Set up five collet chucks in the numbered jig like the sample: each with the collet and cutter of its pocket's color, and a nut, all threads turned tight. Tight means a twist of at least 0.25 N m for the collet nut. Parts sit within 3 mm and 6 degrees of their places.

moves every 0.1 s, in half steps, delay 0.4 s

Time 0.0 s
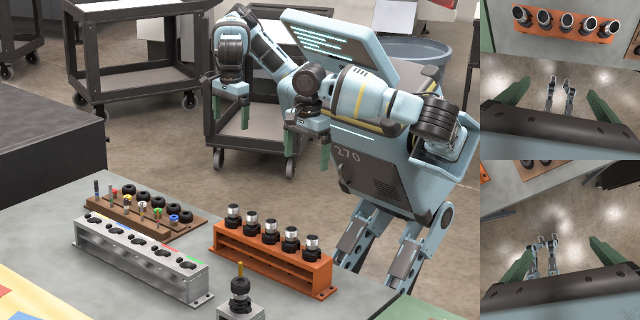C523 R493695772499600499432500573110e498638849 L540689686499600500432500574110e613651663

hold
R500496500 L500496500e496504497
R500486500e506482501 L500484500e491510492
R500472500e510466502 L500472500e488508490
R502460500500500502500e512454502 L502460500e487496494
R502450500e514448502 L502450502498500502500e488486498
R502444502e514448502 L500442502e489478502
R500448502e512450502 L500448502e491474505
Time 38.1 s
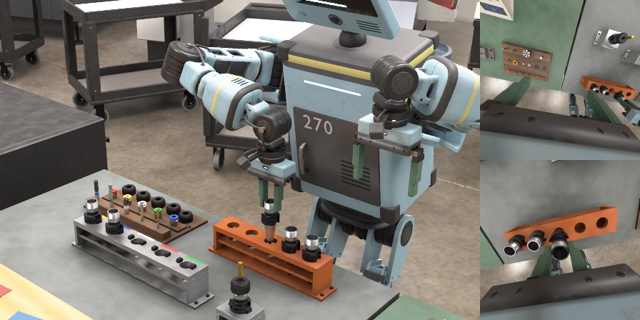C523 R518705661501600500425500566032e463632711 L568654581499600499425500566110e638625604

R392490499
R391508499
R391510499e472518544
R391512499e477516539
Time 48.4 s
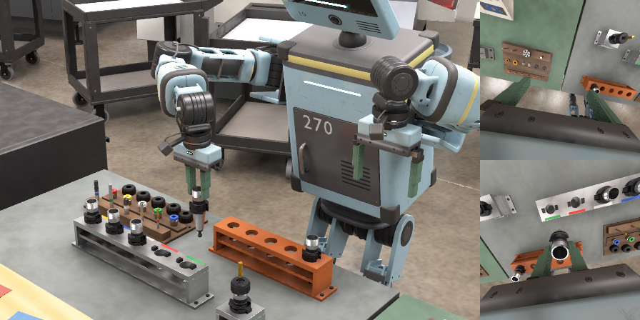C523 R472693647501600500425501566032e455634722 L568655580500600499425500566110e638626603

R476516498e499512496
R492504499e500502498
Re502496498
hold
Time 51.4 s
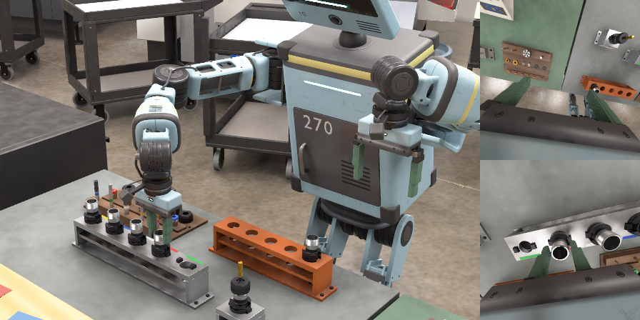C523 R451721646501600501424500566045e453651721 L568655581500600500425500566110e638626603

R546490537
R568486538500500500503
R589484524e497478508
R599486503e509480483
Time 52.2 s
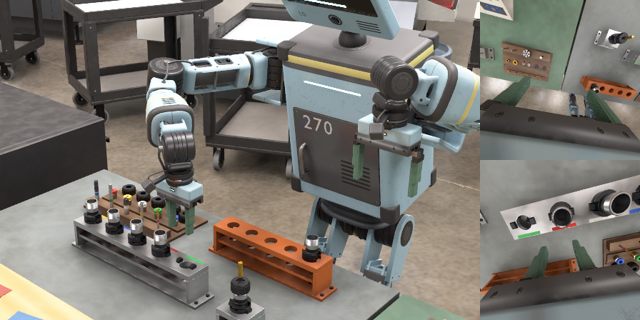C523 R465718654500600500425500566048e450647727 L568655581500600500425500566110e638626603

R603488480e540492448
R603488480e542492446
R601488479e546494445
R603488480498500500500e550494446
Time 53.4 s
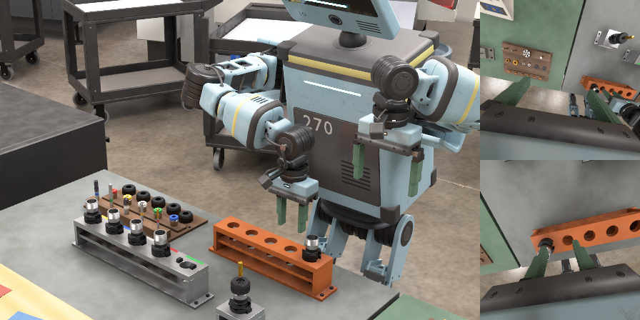C523 R532711642500600500425500566048e478642695 L568654581499600499425500566110e638625603

hold
hold
hold
R498510500
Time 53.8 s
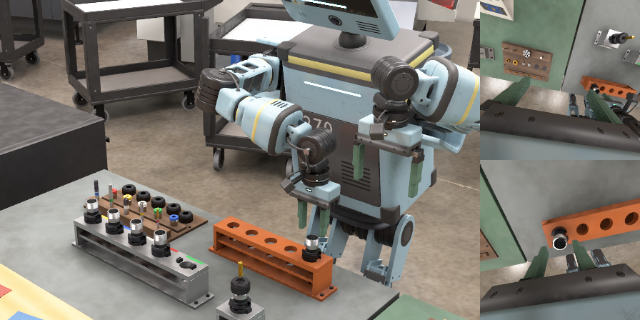C523 R542713641501600500424500566048e485643690 L568655580500600500425500566110e638626603

R498522500
R498528500
R500528500
R500528500500502500500
R500524500
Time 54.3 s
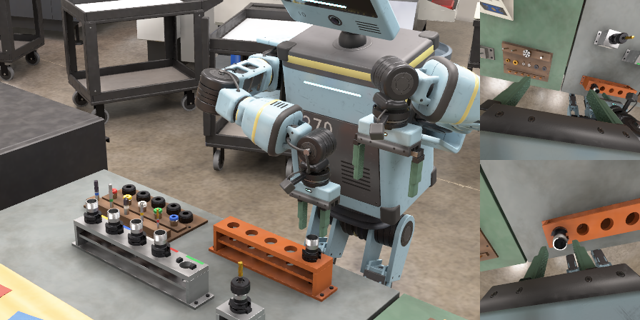C523 R542713641501600500424500566048e485644690 L568655581500600499425500566110e638626603

R500514500
hold
hold
R500500500500500500460
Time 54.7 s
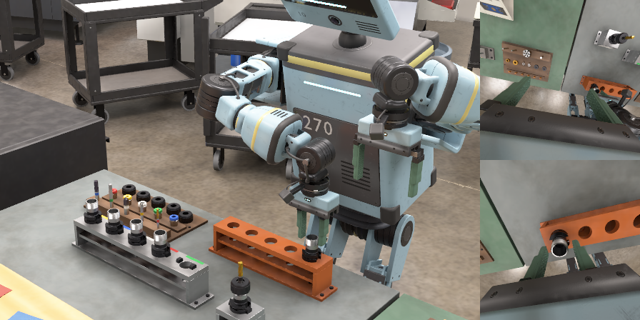C523 R541720641501600500425500566048e485648690 L568655580500600499425500566110e638626603

R500500500500500500460
R500500500500500500460
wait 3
R500500500500500500467
hold
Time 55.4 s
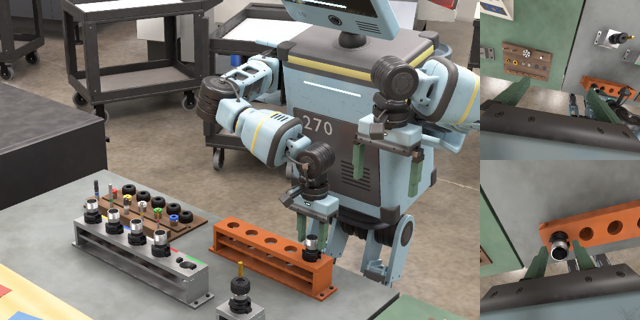C523 R541721641501600500425500566048e485649690 L568655581500600499425500566110e638626603

R500498500
R500484500
R500464500
R498434500e497460508
R498414500e496448510
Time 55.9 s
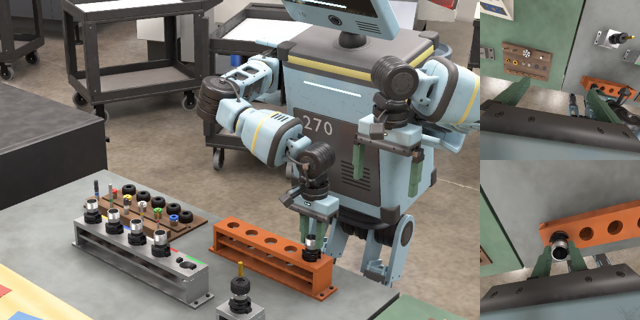C523 R541721641501600500425500566032e485649690 L568655580500600499425500566110e638626603

R498396498e496444510
R492396499e494448511
R470402495e484452520
R446418493e475462526
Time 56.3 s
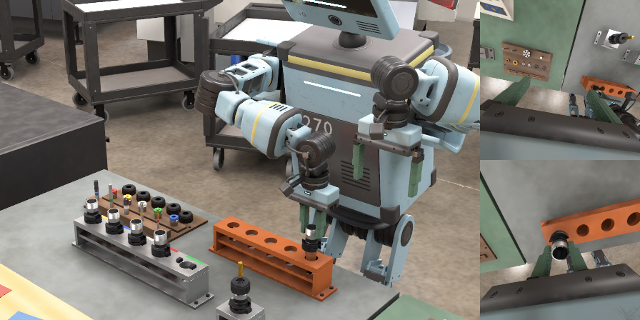C523 R541712641501600500425500566032e485645691 L568654580499600499425500566110e638626603

R422452492e462482532
R404480491e456496533
R397500488e454508532
R397510488e458514529
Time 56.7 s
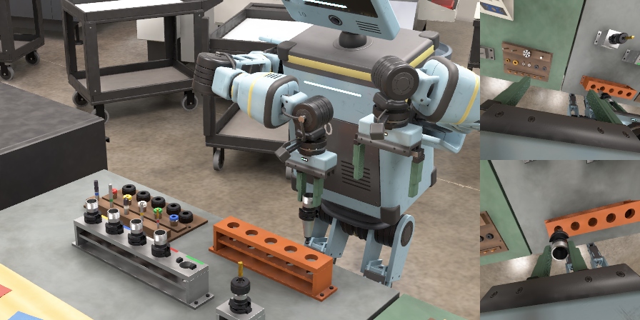C523 R537691640501600500425500566032e483634693 L568654580499600499425500566110e638626603

R400512491e463514528
R398512490e467514527
R398512490e472514523
R398512488e478514521
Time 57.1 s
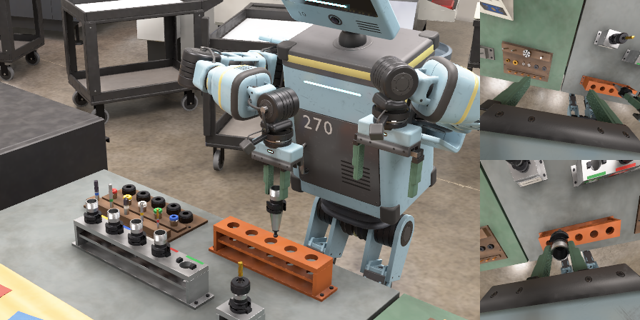C523 R517688638501600500425501566032e474632700 L568655580500600500425500566110e638625603

R398512488502498500500e483514515
R400514489e486514512
R408516490500500500500e488516508
R416516491e493516505
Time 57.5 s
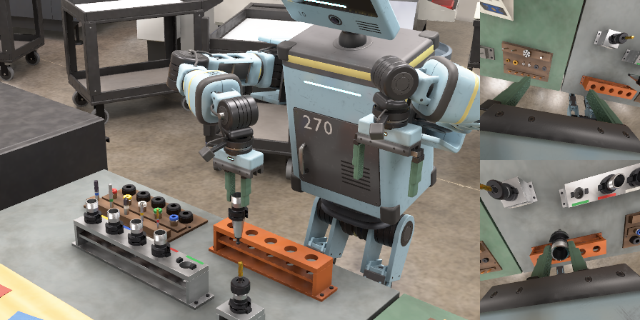C523 R495691636501600500425501566032e466636706 L568655581499600499425500566110e638626603

R440516494e498512502
R464518498
R486508498
hold
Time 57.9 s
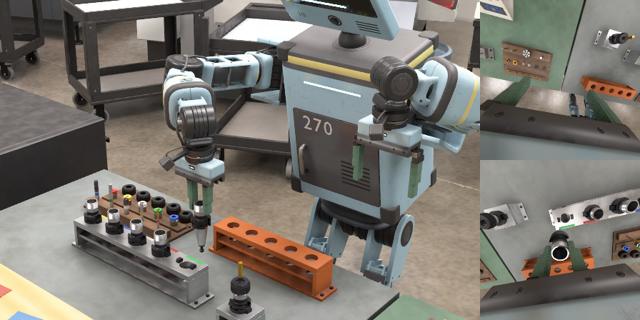C523 R474695633501600501424501566032e463640709 L568655580500600499425500566110e638626603

hold
hold
hold
hold
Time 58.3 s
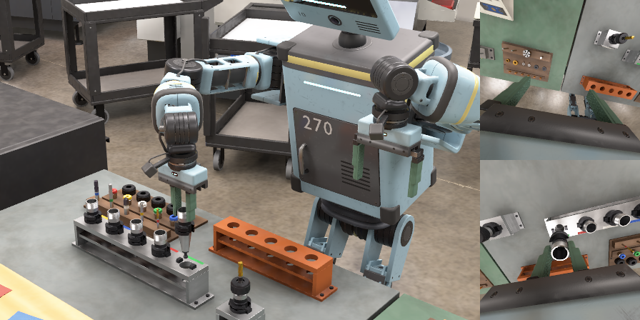C523 R467698632501600501425500566032e463642709 L568655580500600499425500566110e638626603

R502516500
R502536502
R501560504
R500568500
R502568500
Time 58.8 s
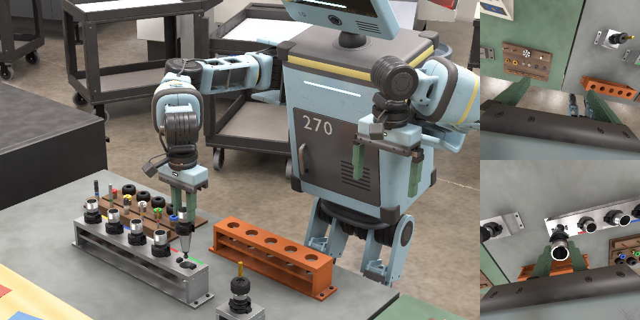C523 R467699632501600501425501566032e463642709 L568655580500600499425500566110e638626603

R502556500e505526497
R502540502e505516497
R502526502e502512498
R502514500e500508498
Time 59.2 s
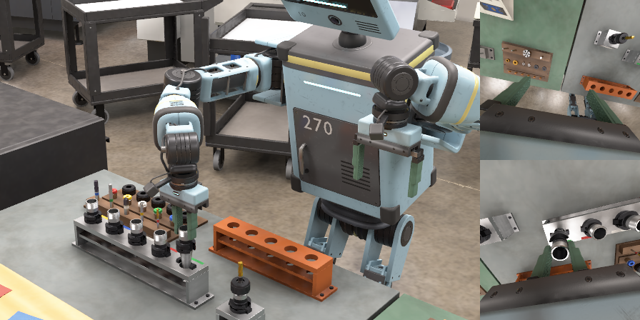C523 R467713632501600501425501566032e462649709 L568655580500600500425500566110e638626603

Re500502498
hold
hold
R502502502500500498513
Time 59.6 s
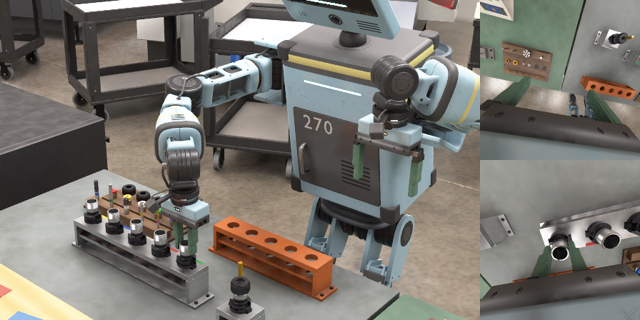C523 R467721632501600500425501566032e463653708 L568655580500600499425500566110e638625604

hold
hold
hold
hold
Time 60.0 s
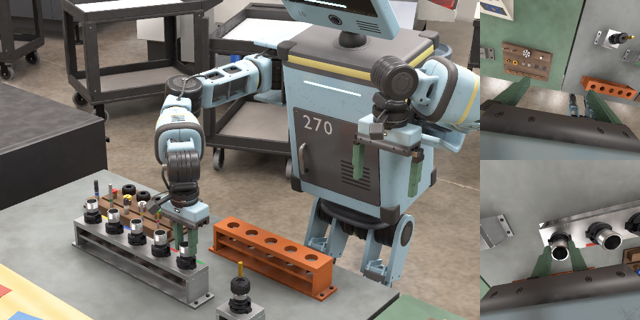C523 R467721632501600500425500566032e463654708 L568655580500600499425500566110e638625603

R510496512
R521494528
R528490552
R526490572500500500494e457480558
R507494589e453480573
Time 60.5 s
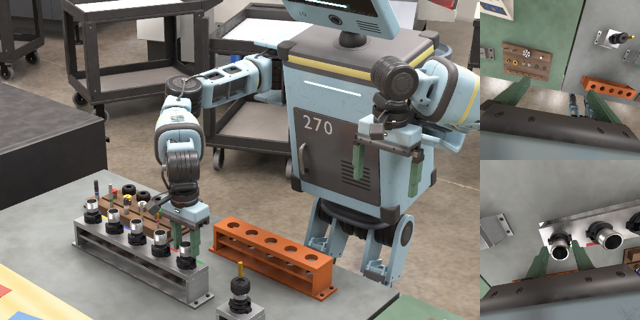C523 R467722633502600501425501566045e463654708 L568655580500600500425500566110e638626603

R485498599
R470500600
R462504599
R459504596
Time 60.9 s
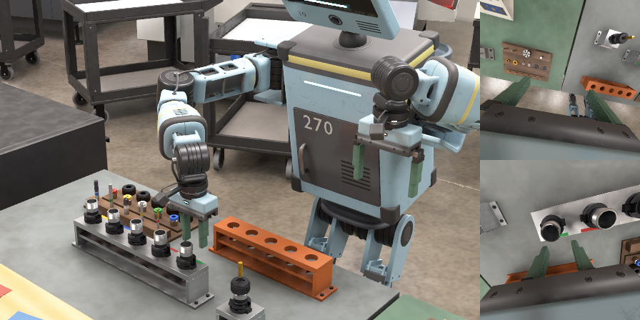C523 R472720643501600500425501566039e456651717 L568655580499600500425500566110e638626603

R459504596e475492597
R459502596
R459502594
R459504596
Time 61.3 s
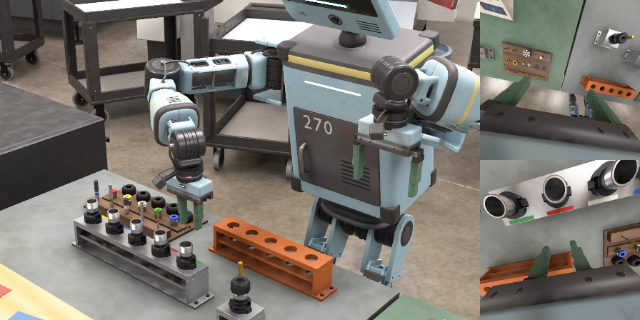C523 R467720664501600500425501566039e447650736 L568655581500600500425500566110e638626603

R459504596
R459504596
R459506594
R459512592e520502595
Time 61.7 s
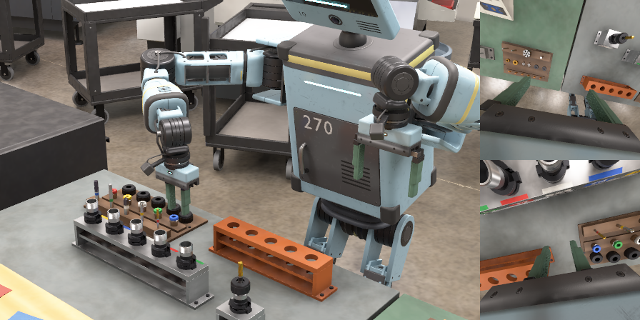C523 R458721684501600500425501566039e442649758 L568655580499600500425500566110e638626603

R462522589e524504585
R466538575e521510567
R475552561e516514546
R486550534
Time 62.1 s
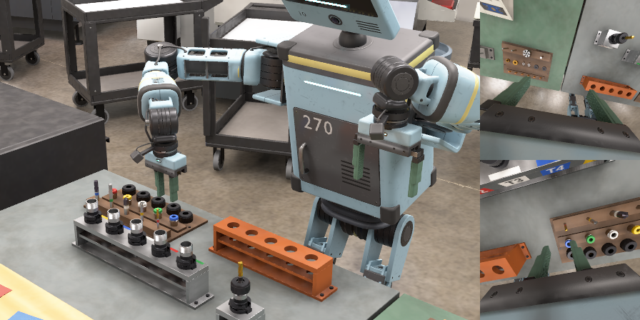C523 R449722705501600500425501566039e444651780 L568655581499600500425500566110e638626603

R494536513
R499522504
hold
hold
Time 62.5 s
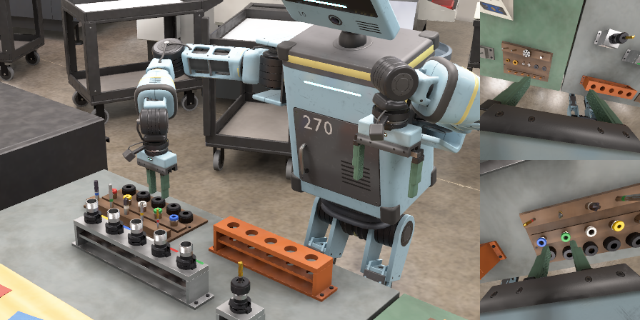C523 R442730722501600501425501566039e448653794 L568655581500600500425500566110e638626603

hold
hold
R498516500
R496534501498500502500
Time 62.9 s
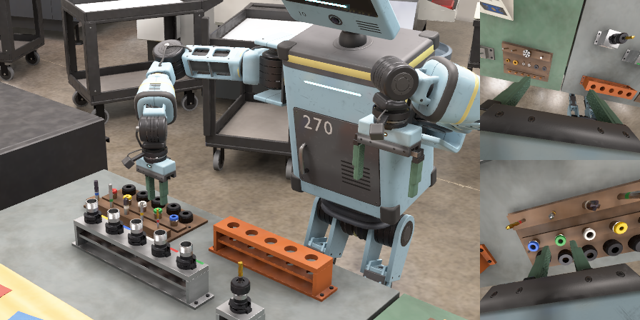C523 R441735723501600501425500566039e448654795 L568655580500600499425500566110e638625603

R498538502
R500530500
R500516500
hold
R500500500
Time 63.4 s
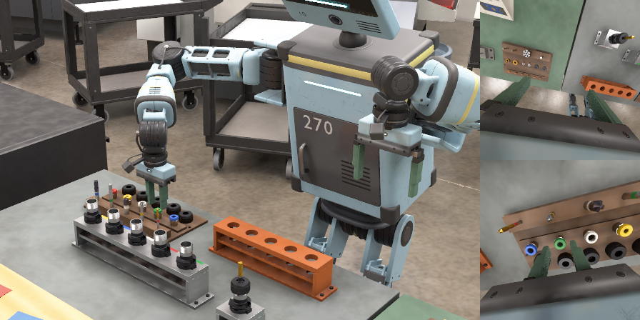C523 R441739724500600500425500566039e448655794 L568655580500600500425500566110e638625603

R500500500500500500461
hold
hold
hold
R500496500
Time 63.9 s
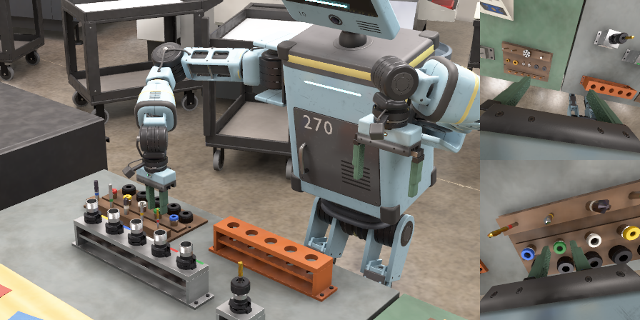C523 R441742723500600500425500566039e448656793 L568655581500600499425500566110e638625603

R500482500
R500464498
R500438498
R501416496
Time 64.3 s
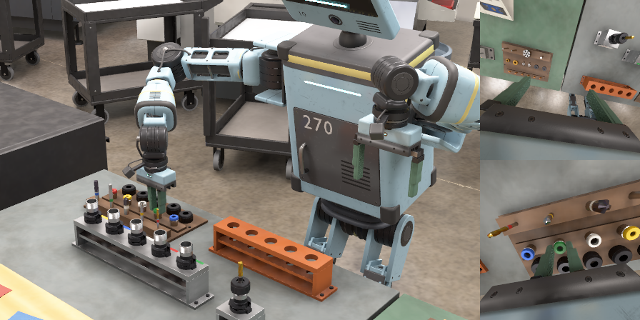C523 R441742723500600500425500566024e448656793 L568655581500600499425500566110e638625603

R503404484
R507406469e493474483
R514422444502500500500e482472454
R522442423e474474426
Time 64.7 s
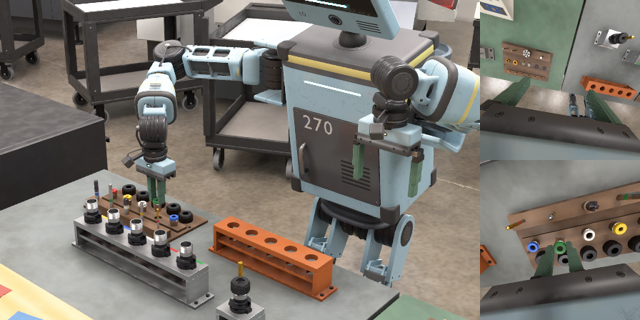C523 R441732723500600499425500566024e448654796 L568655581500600499425500566110e638625603

R526464407
R527480401
R528486399
R528488399
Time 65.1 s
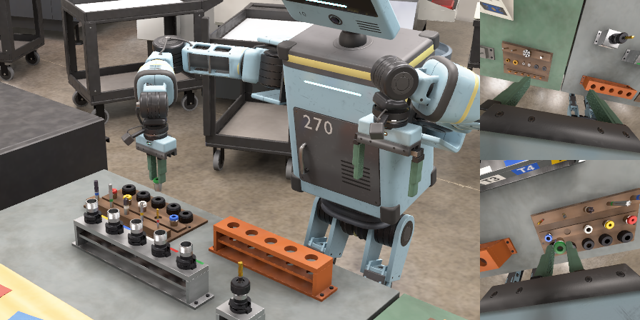C523 R443714715500600500425500566024e447649793 L568655581500600499425500566110e638625603

R530488400e498486396
R530488400e506486397
R528488399e512490398
R528488399e518494398
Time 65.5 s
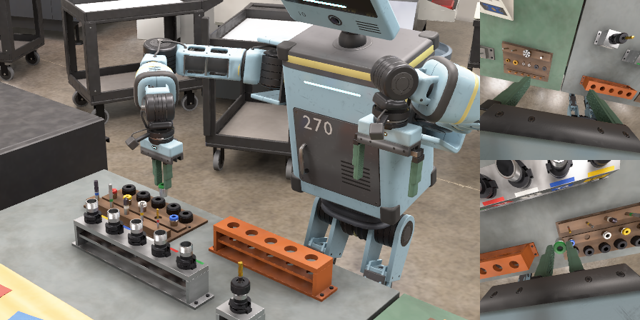C523 R449709693500600501425500566024e442646772 L568655581500600499425500566110e638626603

R530490400e524498401
R530486398500500500500e532498400
R528488397e540498401
R528490399e547500405
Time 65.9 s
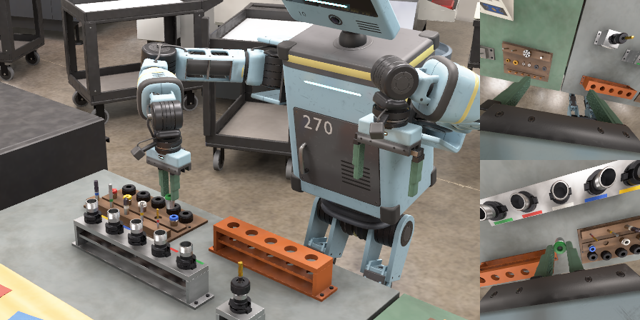C523 R456707672501600501425500566024e443643750 L568655580500600499425500566110e638625603

R527494405e550504413
R525498415e550506422
R517506438e541510442
R509508461e528508466
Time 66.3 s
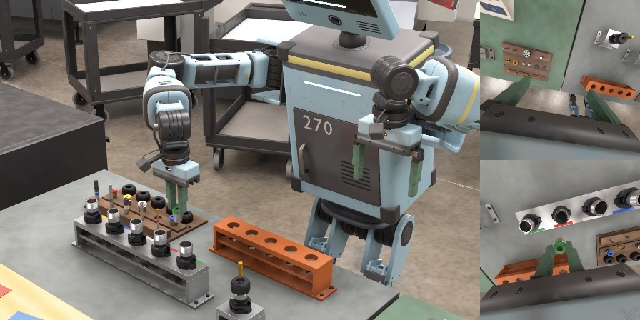C523 R462704650501600501425500566024e450643728 L568655581500600499425500566110e638626603

R503506484
hold
hold
R500500500
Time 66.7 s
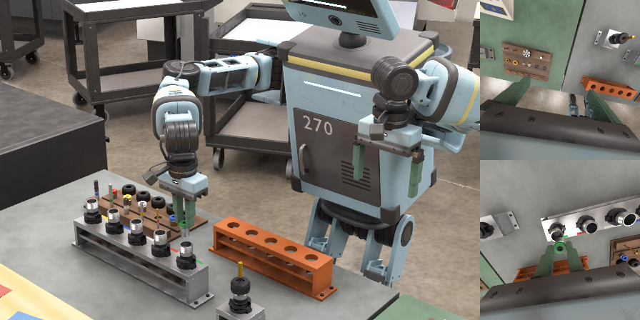C523 R467704634501600501425500566024e461644711 L568655580500600499425500566110e638626603

hold
R500500500
hold
hold
hold
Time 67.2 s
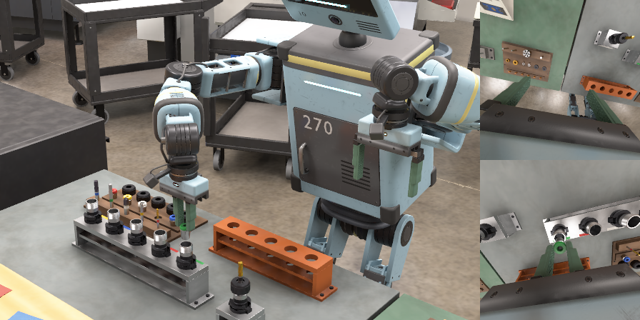C523 R467705633501600501425500566024e463645709 L568655580500600499425500566110e638625603

hold
R498500500
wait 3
R502512500
R502526500498498500500
R500536500
R498538500
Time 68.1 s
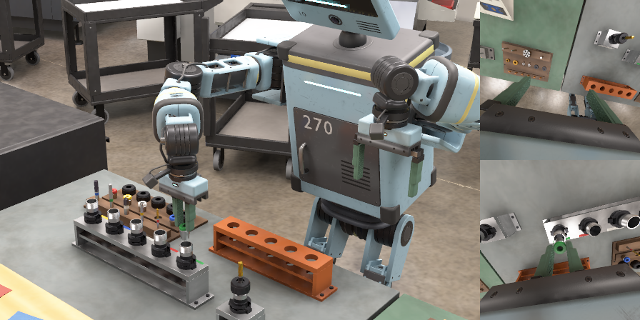C523 R467705633501600501425500566024e463645709 L568655581500600499425500566110e638625603

R500534500
R500524500
R500512500
hold
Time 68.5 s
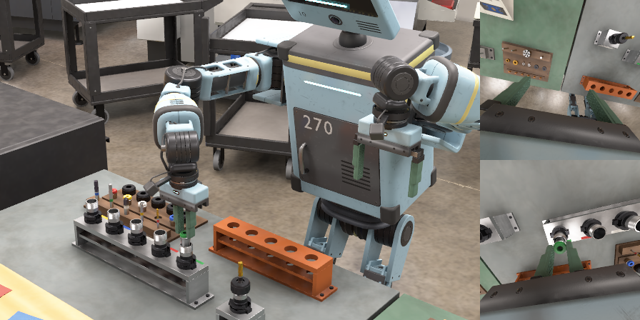C523 R467711633501600500424501565024e462648709 L568655581500600499425500566110e638625603

hold
R500502500500500500512
hold
hold
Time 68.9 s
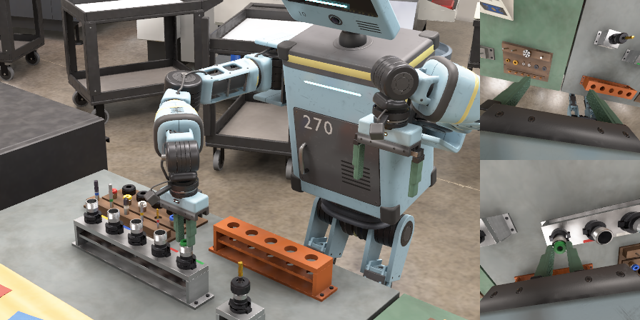C523 R467715633501600500424501565024e462651709 L568655581499600499425500566110e638625603

hold
R500496502
R498484502
R495472507500500500494
R483474529
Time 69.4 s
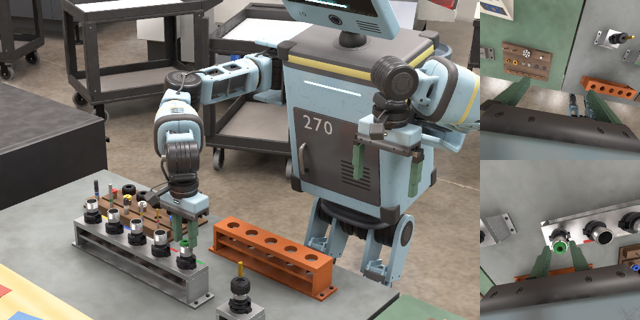C523 R467716633501600500424501565036e462651709 L568655580500600500425500566110e638625603

R468484557e460480554
R452494579e450484575
R446502590e448492586
R445508594e454498591
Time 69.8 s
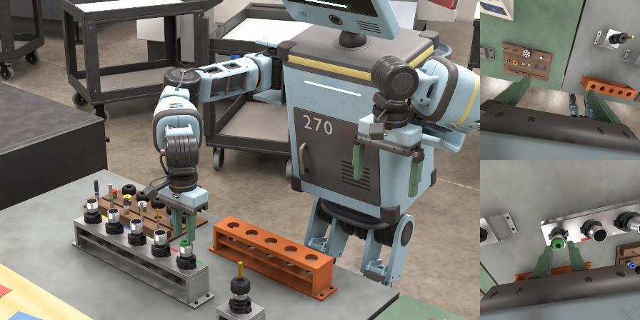C523 R466712634501600500424501565030e462649710 L568655580499600499425500566110e638625603

R445508594e460500590
R443506594e468500592
R445512594e474504591
R445508594e480502590
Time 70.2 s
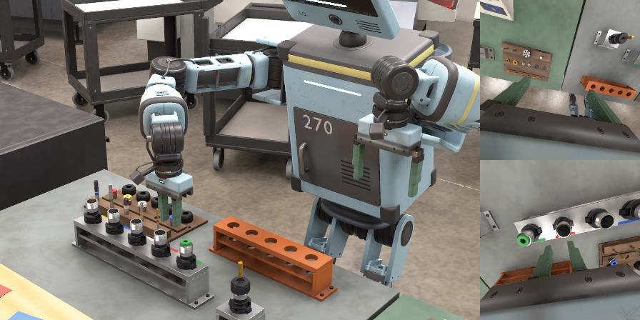C523 R456711651501600500424501565030e452646725 L568655581500600500425500566110e638625603

R443510596e486504591
R443508594
R445508594
R445510594
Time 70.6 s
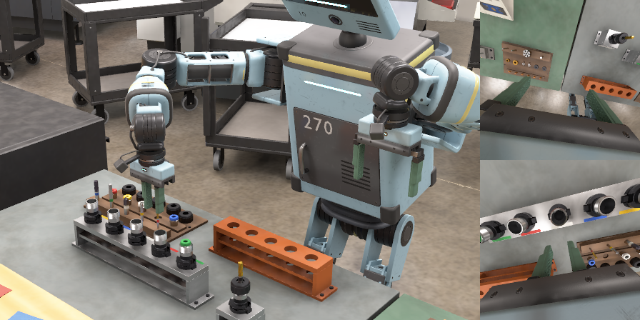C523 R444713671501600499424501565030e444646745 L568655581499600500425500566110e638625603

R443508594502502500500
R445508594
R445508592e514500573
R443510592e515500566
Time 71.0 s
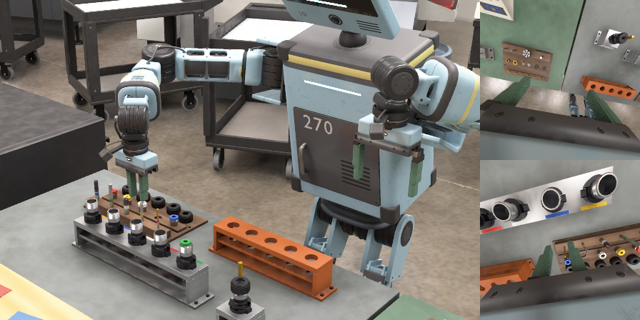C523 R431715692501600499424501565030e442648765 L568655581499600500425500566110e638625603

R443510592e518504562
R446512590
R451514581
R465520559
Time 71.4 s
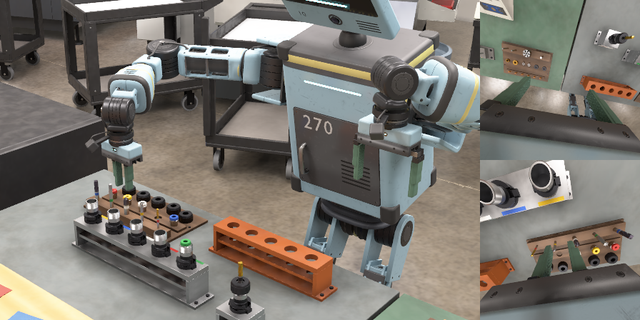C523 R419717712501600500425500566030e444649781 L568655581499600500425500566110e638625603

R478518535
R489510514
hold
R500500500
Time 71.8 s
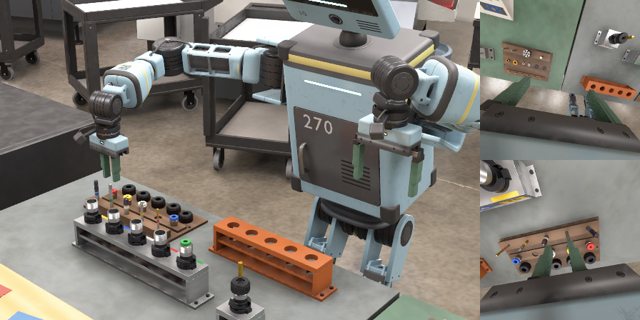C523 R408720730501600500425501566030e447651793 L568655581500600499425500566110e638625604

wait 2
R502520500
R504540503498500502500
R504558503
R502564500
